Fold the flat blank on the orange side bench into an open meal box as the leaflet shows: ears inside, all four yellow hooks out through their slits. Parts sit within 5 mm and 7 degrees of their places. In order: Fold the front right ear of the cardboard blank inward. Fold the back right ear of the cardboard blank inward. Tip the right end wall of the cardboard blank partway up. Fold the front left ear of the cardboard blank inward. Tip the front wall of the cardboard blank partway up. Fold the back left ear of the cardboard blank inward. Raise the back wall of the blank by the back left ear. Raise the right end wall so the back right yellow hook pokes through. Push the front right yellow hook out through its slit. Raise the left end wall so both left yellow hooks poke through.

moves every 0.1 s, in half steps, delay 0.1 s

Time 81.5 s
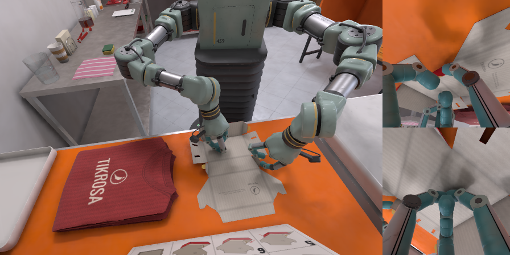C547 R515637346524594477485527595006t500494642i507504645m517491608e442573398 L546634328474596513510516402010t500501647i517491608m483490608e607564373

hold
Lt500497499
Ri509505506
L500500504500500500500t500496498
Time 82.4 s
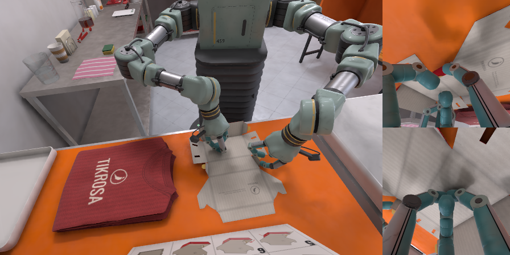C547 R515637346524594477485527595006t500494642i507504645m517491608e442573397 L546633329474596512511515402010t500501647i517491608m483490608e608563373

L503502488523498508500t500495497
L505502488531496511500
Ri511507506 L503502490535494511500
L502502496531492509500t500502501
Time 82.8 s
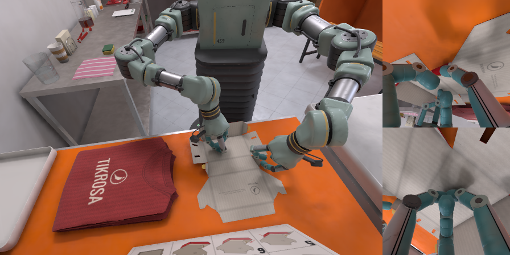C547 R515637346524594476485527595006t500494642i507504645m517491608e442573398 L546634327470592523511528405012t500497645i517491608m483490608e603566372

Ri512507506 L498500502524492506500t500503502
L497500508t500503502
L497498510
L499498512502500500500
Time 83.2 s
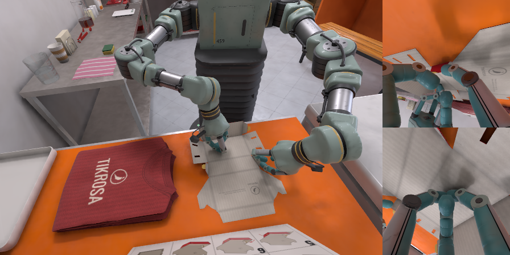C547 R515637346524594476485527595006t500495642i507504645m517491608e442573397 L546634327465587534514541410010t500500647i517491608m483490608e593570372

Ri511506506 L499496512502498498500
Ri510506506 L497492514504496496500
L497488516505496494500
Ri509505506 L494482518501496492500
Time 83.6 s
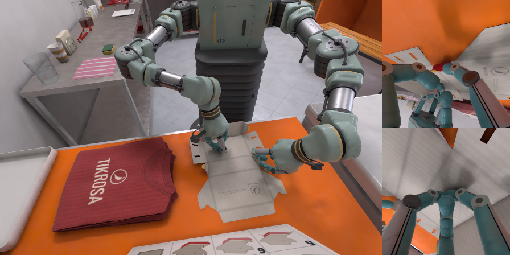C547 R515637346524594477485527595006t500495642i507504645m517491608e442573397 L546633328466588535516542410011t500503648i517491608m483490608e594569372

L496480522491498491500t500496498
Ri509504505 L495478528477500490500
L495482528472502493500t500495497
Ri509503505 L494488522t500494497
